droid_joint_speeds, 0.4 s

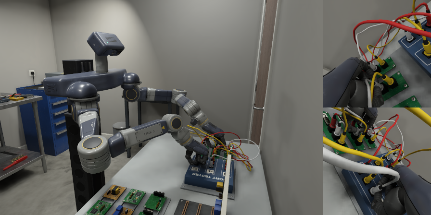R joints 43 78 -83 94 65 -63 22, 553 -115 39, 1 0 -100, 87 50 1, 0, tips 18 42 102, 19 53 106, 7 45 62, -10 43 56, -22 42 51. L joints 27 83 -89 85 45 -69 66, 611 80 36, 10 0 -100, -100 0 -10, 0, tips 17 -36 106, 18 -56 109, 6 -45 62, -10 -43 56, -22 -42 51. Torso joints 497. Base. Camera 685 -916 508, -33 91 -26, 94 34 0

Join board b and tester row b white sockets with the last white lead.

[0.03, 0.03, 0.04, -0.01, 0.06, -0.03, -0.06, 1.00, -0.005, -0.036, 0.028, -0.009, 0.042, 0.037, 0.000, 0.000, 0.000, 0.000, 0.000, 0.000, 0.000, 0.000, 0.000, 0.00, 0.00, 0.00, 0.01, 0.00, -0.01, 0.01, 1.00, -0.005, 0.017, 0.019, -0.006, -0.017, 0.020, 0.000, 0.001, 0.006, 0.001, 0.001, 0.002, 0.000, 0.000, 0.000, 0.000, 0.000, 0.000, 0.000]
